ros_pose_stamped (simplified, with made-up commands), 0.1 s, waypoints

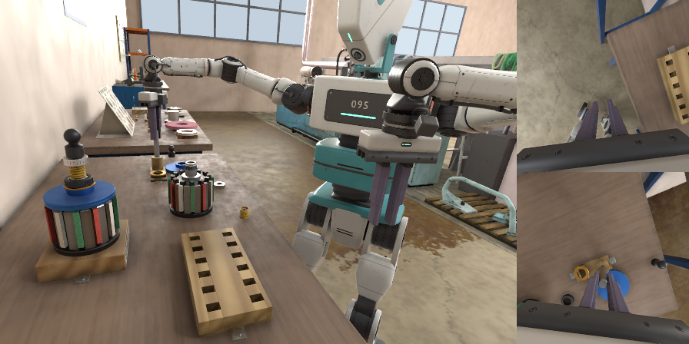R 293 -704 143, 0 0 -100, -93 -36 0, 18. L 476 154 157, 0 0 -100, 59 -80 0, 22. Base. Camera 1049 208 419, -81 -48 -33, -53 85 6
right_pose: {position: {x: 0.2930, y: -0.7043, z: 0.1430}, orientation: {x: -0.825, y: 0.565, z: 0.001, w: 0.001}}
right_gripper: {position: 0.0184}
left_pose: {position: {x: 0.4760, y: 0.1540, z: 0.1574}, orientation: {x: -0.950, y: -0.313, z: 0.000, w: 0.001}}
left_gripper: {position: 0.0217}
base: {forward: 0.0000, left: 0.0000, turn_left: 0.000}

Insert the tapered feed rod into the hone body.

right_pose: {position: {x: 0.2928, y: -0.7039, z: 0.1805}, orientation: {x: -0.825, y: 0.565, z: 0.000, w: 0.000}}
right_gripper: {position: 0.0000}
left_pose: {position: {x: 0.4760, y: 0.1540, z: 0.1574}, orientation: {x: -0.950, y: -0.313, z: 0.000, w: 0.002}}
